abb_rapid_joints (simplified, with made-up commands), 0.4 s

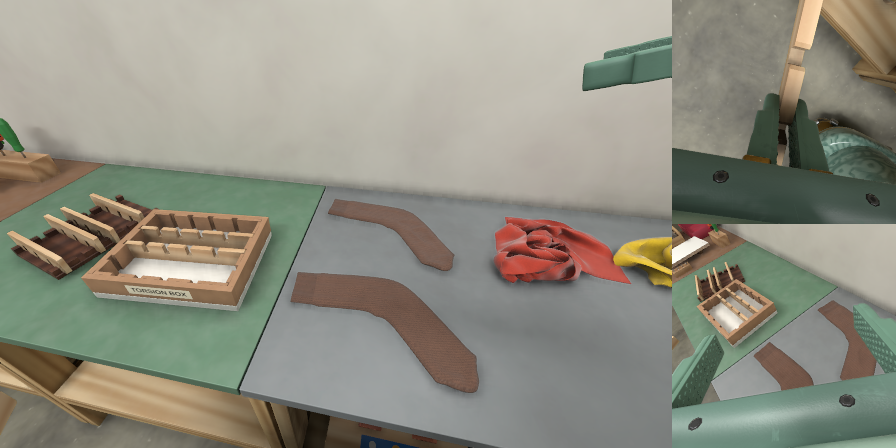R joints 26 107 13 120 -55 44 -27, 464 -272 975, 67 66 -35, 69 -72 -2, 110. L joints 51 109 -90 122 -130 37 38, 277 520 493, 25 6 -97, 25 -97 0, 10. Torso joints 276. Base. Head -3 38. Camera 178 -4 1024, 79 -4 -62, -5 -100 0
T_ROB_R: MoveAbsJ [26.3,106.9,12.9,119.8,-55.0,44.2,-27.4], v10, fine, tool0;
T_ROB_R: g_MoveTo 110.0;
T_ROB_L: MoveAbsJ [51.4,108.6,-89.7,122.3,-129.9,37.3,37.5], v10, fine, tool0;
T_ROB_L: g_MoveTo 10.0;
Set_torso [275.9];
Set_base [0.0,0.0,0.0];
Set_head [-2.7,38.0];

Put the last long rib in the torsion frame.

T_ROB_L: MoveAbsJ [57.5,100.4,-84.8,131.7,-146.2,66.0,69.1], v200, fine, tool0;
T_ROB_L: g_MoveTo 0.0;
Set_base [-0.2,-0.2,0.0];
